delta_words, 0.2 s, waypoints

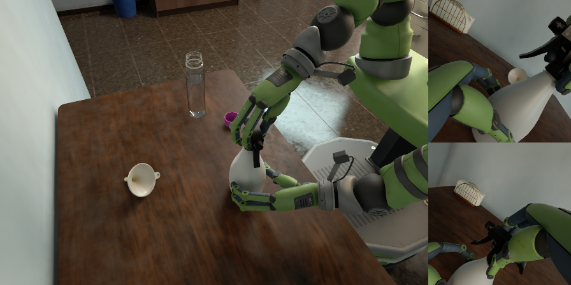R 84 418 395, -24 96 -16, -79 -29 -54, 28, tips 15 22 147, 24 64 143, 6 66 144. L 90 535 385, -61 37 70, 76 0 65, 85, tips 15 9 145, 23 -91 144, 6 -91 144. Camera 1345, 0 73 68, 100 0 0

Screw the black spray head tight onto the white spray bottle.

R right 1 near 2 cw 26 tipleft 1 close 15t502516500i498490497m500493498 L down 1 near 1 tipaway 0 close 15t501483504i499512500m500510499
